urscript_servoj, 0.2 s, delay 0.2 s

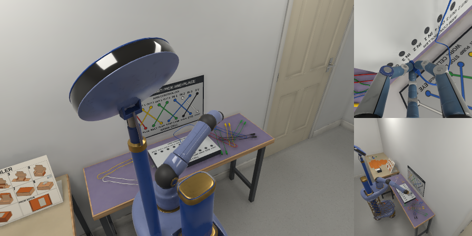R joints 80 63 25 66 22 52 -98, 441 -500 109, 60 19 -78, 75 21 63, 7, tips 0 -8 145, 12 5 146, -11 5 146. Torso joints 592. Base. Camera -584 340 1157, 69 -45 -57, -58 -81 -6
servoj([1.3984, 1.0993, 0.4314, 1.1496, 0.3810, 0.9158, -1.7119])
rq_move(242)
set_thumb([0.000, -0.008, 0.145])
set_index([0.012, 0.005, 0.146])
set_middle([-0.011, 0.005, 0.146])
set_torso([0.592])
set_base([0.000, 0.000, 0.0000])

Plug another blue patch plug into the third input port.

servoj([1.4016, 1.1280, 0.4363, 1.1517, 0.3825, 0.8810, -1.7391])
rq_move(255)
set_thumb([0.001, -0.008, 0.145])
set_index([0.004, 0.004, 0.142])
set_middle([-0.003, 0.005, 0.142])
